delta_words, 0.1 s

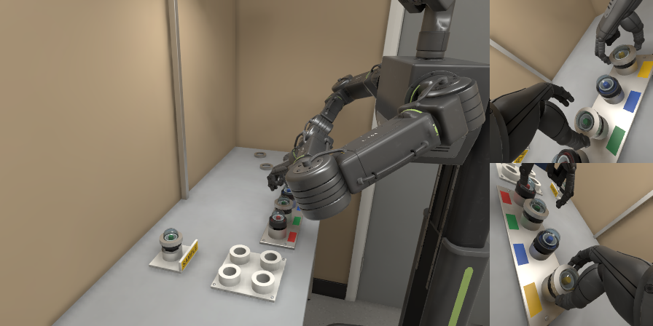R 174 479 1068, 0 100 -1, -96 0 -29, 51, tips 12 7 104, 20 71 105, 5 71 105, -9 36 47, -18 35 43. L 122 440 894, 0 100 0, 75 0 -66, 64, tips 13 -1 105, 20 -77 105, 5 -78 105, -9 -34 56, -18 -32 50. Base. Camera 547, 0 37 93, 100 -1 0

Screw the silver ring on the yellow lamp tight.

R right 1 down 1 away 1 tipaway 0 close 15t500510500i500495500m500496500r500500500l500500500 L down 3 cw 1 open 1t500500500i500500501m500500500r500500499l500500499 B500500500
